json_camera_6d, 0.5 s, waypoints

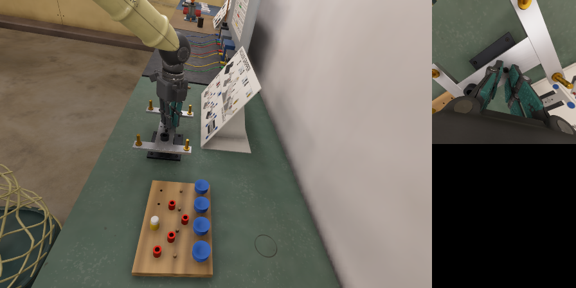R -153 -80 754, -18 77 62, 73 -32 61, 16. Camera 1390, 17 -76 -62
{"arm": {"position": [-0.153, -0.080, 0.754], "rotation": [-0.664, -0.557, 0.499, 0.726, -0.318, 0.610], "gripper": 0.016}}

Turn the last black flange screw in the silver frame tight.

{"arm": {"position": [-0.147, -0.086, 0.760], "rotation": [-0.984, -0.132, -0.123, -0.012, -0.631, 0.775], "gripper": 0.016}}
